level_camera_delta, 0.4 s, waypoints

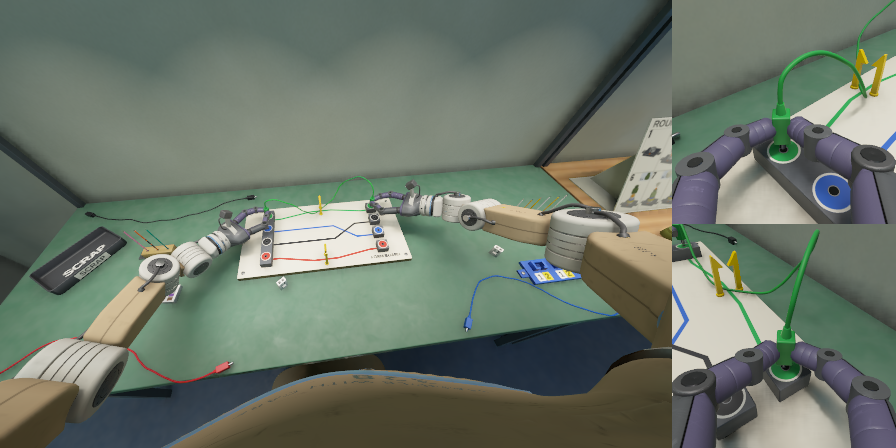R 128 527 513, -84 34 43, 46 0 89, 6, tips 0 -11 145, 0 12 146. L -223 526 464, 54 19 82, 83 0 -55, 6, tips 0 10 145, 0 -13 146. Base. Camera 1369, 0 78 62, 100 0 0

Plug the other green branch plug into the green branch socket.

R500511500500500500494t500523487i500463477 L500511499500500500494t500476486i500534481 B500500500
